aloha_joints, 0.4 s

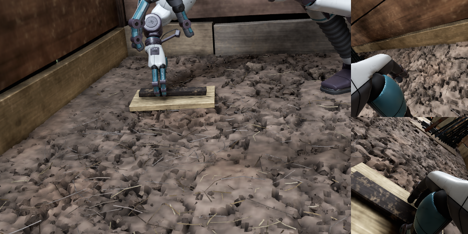R joints 51 56 -36 74 110 -41 -85, 611 -466 57, -1 6 -100, 55 83 4, 53, tips 21 28 153, 29 103 155, 5 102 154. L joints 71 8 -30 104 0 -89 31, 832 12 372, 0 0 -100, -100 0 0, 119, tips 21 14 152, 30 -130 154, 6 -130 154. Torso joints 26. Camera 1286 886 584, -43 -81 -40, -86 50 -9
[1.242, 0.135, -0.521, 1.824, -0.003, -1.552, 0.537, 1.00, 0.021, 0.014, 0.152, 0.030, -0.130, 0.154, 0.006, -0.130, 0.154, 0.892, 0.973, -0.629, 1.292, 1.920, -0.712, -1.487, 0.45, 0.021, 0.028, 0.153, 0.029, 0.103, 0.155, 0.005, 0.102, 0.154, 0.026]

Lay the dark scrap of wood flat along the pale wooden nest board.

[1.242, 0.135, -0.521, 1.823, -0.003, -1.552, 0.537, 1.00, 0.021, 0.014, 0.152, 0.030, -0.130, 0.154, 0.006, -0.130, 0.154, 0.906, 0.952, -0.632, 1.259, 1.917, -0.737, -1.511, 0.33, 0.023, 0.062, 0.142, 0.029, 0.078, 0.152, 0.006, 0.088, 0.152, 0.026]
